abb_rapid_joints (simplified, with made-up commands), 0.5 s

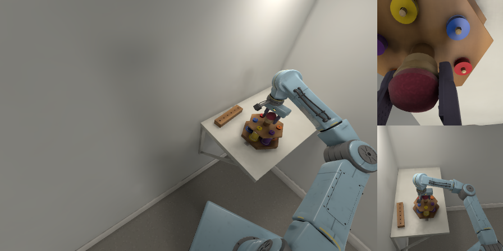R joints 27 84 107 83 145 -136 -41, 634 91 141, 0 1 -100, 50 87 1, 46. Torso joints 522. Base. Camera 10 219 655, 59 28 -76, 43 -90 0
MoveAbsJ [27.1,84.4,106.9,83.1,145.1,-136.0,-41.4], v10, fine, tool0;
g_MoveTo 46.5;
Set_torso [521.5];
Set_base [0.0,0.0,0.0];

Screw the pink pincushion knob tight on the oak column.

MoveAbsJ [28.0,81.2,102.4,81.5,144.3,-129.7,-26.4], v40, fine, tool0;
g_MoveTo 41.6;
